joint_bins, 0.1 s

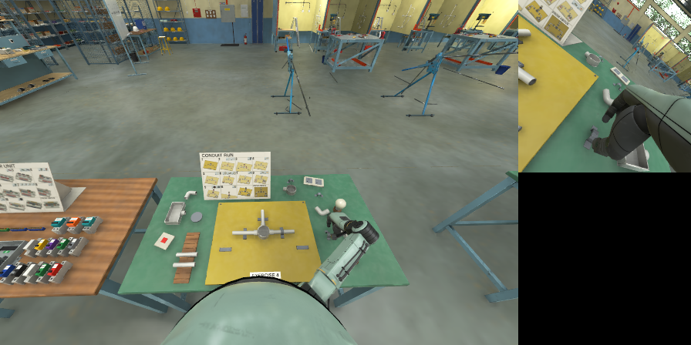R joints 50 20 80 30 -76 -53, 535 -374 45, 1 0 -100, 100 3 1, 22, tips 20 28 149, 20 85 150, 8 52 89, -13 48 79. Torso joints 780. Base. Head 0 45. Camera 112 -1 891, 71 0 -71, 0 -100 0

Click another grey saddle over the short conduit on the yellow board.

128 128 128 128 128 128 48 128 128 128 128 128 128 128 128 128 128 128 128 128 128 128 128 128 128
